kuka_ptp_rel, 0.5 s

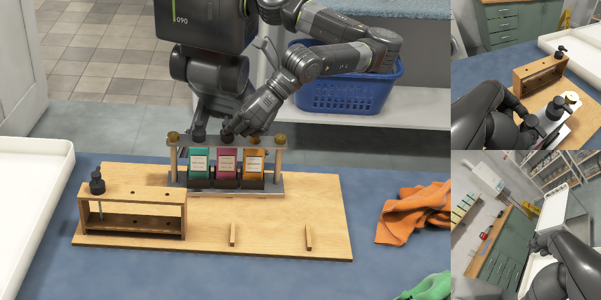R joints 118 50 -67 118 -128 93 -25, 498 -187 536, 83 53 -18, 50 -85 -17, 96, tips 15 -12 123, 21 106 124, 4 106 125, -13 107 122, -28 104 102. L joints 58 77 -48 110 94 -52 45, 475 279 192, -1 -63 -78, -100 -5 5, 4, tips 16 -31 124, 16 -57 126, 7 -45 63, -11 -43 56, -22 -42 51. Torso joints 296. Base. Camera 1506 694 933, -75 -31 -59, -40 92 3

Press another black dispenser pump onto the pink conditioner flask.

L: PTP_REL {A1 -2.70, A2 1.13, A3 0.85, A4 -1.01, A5 5.90, A6 4.34, A7 -8.58}
L: GRIP(0.0)
L: SET_thumb({thumb_x -1.1, thumb_y 2.5, thumb_z 0.8})
L: SET_index({index_x 0.0, index_y -2.1, index_z 1.1})
